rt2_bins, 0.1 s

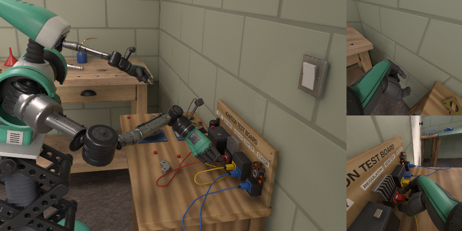R 709 -286 51, 72 0 -69, -1 -100 0, 17, tips 15 25 124, 15 69 126, 6 44 74, -10 40 65, -21 39 59. L 560 410 142, 61 -36 -71, -50 -86 0, 15, tips 14 -26 124, 15 -68 125, 7 -43 74, -10 -41 66, -22 -39 60. Base. Camera 311 -1246 598, 21 91 -36, 98 -21 3

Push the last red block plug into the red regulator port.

0 128 128 128 128 128 128 222 128 130 128 128 126 128 128 128 128 128 128 128 128 128 128 128 128 128 128 128 128 215 128 128 128 128 128 128 128 128 128 128 128 128 128 128 128 128 128 128
